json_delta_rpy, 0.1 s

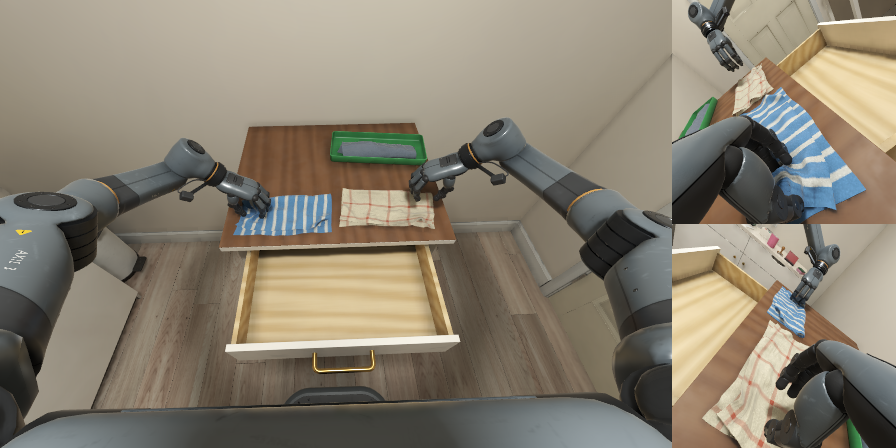R 626 -273 872, 2 4 -100, 14 99 4, 36, tips 17 20 123, 26 73 124, 6 73 124, -15 73 121. L 623 228 820, 0 -2 -100, 1 100 -2, 37, tips 17 -20 123, 26 -74 125, 6 -74 124, -15 -74 121. Base. Head -2 54. Camera 123 -2 1440, 59 -2 -81, -3 -100 0

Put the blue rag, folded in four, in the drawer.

{"left": {"position": {"x": 0.2, "y": 0.1, "z": 5.9}, "grip": 0.43, "thumb": {"thumb_x": -0.1, "thumb_y": 2.6, "thumb_z": 0.0}, "index": {"index_x": -0.1, "index_y": -1.7, "index_z": 0.0}, "middle": {"middle_x": 0.0, "middle_y": -2.8, "middle_z": 0.0}, "ring": {"ring_x": -0.4, "ring_y": -2.8, "ring_z": 0.0}}}
